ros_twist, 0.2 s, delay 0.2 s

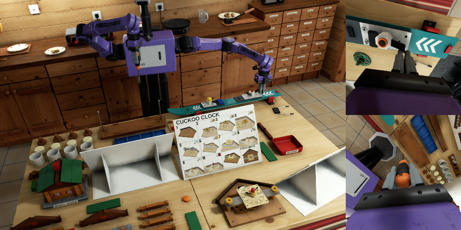R 408 -80 426, -1 0 -100, 93 -38 0, 33. L 371 682 98, 1 -2 -100, -12 99 -2, 8. Base. Camera 1928 -30 1078, -82 7 -57, 13 99 -6

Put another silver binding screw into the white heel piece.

right_twist: {linear: {x: 0.000, y: 0.000, z: 0.000}, angular: {x: 0.00, y: 0.00, z: 0.00}}
right_gripper: {position: 0.000}
left_twist: {linear: {x: 0.000, y: -0.002, z: -0.017}, angular: {x: -0.02, y: -0.01, z: 0.00}}
left_gripper: {position: 0.000}
cmd_vel: {linear: {x: 0.000, y: 0.000}, angular: {z: 0.00}}
